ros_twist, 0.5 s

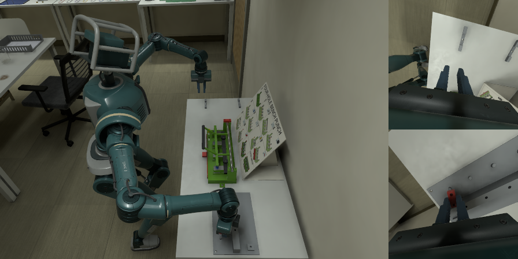R 382 -552 59, 0 0 -100, 48 88 0, 15. L 464 250 150, 0 0 -100, 98 -22 0, 20. Base. Camera 217 -1004 1007, 11 73 -67, 98 -19 -4

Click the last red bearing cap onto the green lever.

right_twist: {linear: {x: 0.085, y: 0.205, z: 0.065}, angular: {x: 0.01, y: 0.00, z: 0.23}}
right_gripper: {position: 0.009}
left_twist: {linear: {x: 0.000, y: 0.000, z: 0.000}, angular: {x: 0.00, y: 0.00, z: 0.00}}
left_gripper: {position: 0.020}
cmd_vel: {linear: {x: 0.000, y: 0.000}, angular: {z: 0.000}}
